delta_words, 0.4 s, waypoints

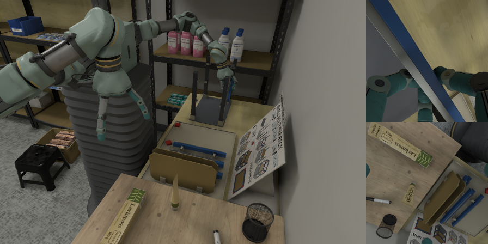R -175 363 539, 0 100 0, 26 0 97, 142, tips 0 -82 147, 71 41 147, -71 41 147. L 296 617 1244, 37 92 -9, 89 -38 -24, 6, tips 0 16 145, 6 -7 141, -6 -6 141. Base. Camera 781, 2 57 82, 100 -3 0

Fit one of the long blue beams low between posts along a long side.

R right 0t500500500 L left 9 down 2 away 7 cw 3 close 6t500482491i487511490m513510490 B500500500
